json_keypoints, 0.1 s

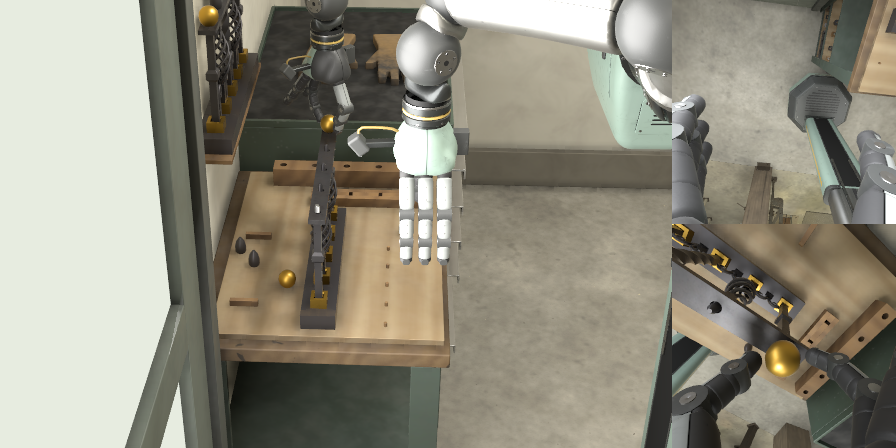R 554 -279 1110, 0 0 -100, 62 -78 0, 38, tips 0 -29 145, 23 99 132, 0 27 146, -23 103 129. L 409 338 1268, 0 0 -100, 0 -100 0, 126, tips 0 76 145, 23 -74 147, 0 -74 147, -23 -74 147. Base. Camera 479 1578 2025, 3 -85 -52, -100 -3 -1
{"right": {"points": [554.3, -278.5, 1230.3, 536.0, -256.0, 1110.3, 572.0, -301.3, 1110.3], "thumb": [0.0, -28.9, 144.6], "index": [23.0, 99.2, 132.2], "middle": [0.0, 26.7, 146.1], "ring": [-23.0, 102.5, 128.9]}, "left": {"points": [409.0, 337.9, 1388.5, 408.7, 264.9, 1268.4, 408.7, 411.0, 1268.5], "thumb": [0.0, 75.7, 144.9], "index": [23.0, -74.1, 146.5], "middle": [0.0, -74.1, 146.5], "ring": [-23.0, -74.1, 146.5]}, "base": [0.0, 0.0, 0.000]}

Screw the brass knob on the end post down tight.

{"right": {"points": [553.9, -277.7, 1230.4, 535.2, -255.5, 1110.4, 572.1, -300.2, 1110.4], "thumb": [0.0, -28.8, 144.6], "index": [23.0, 102.9, 128.5], "middle": [0.0, 27.0, 146.4], "ring": [-23.0, 102.9, 128.5]}, "left": {"points": [408.8, 337.9, 1388.4, 408.5, 265.0, 1268.3, 408.5, 411.1, 1268.5]}, "base": [-0.1, -0.2, 0.000]}
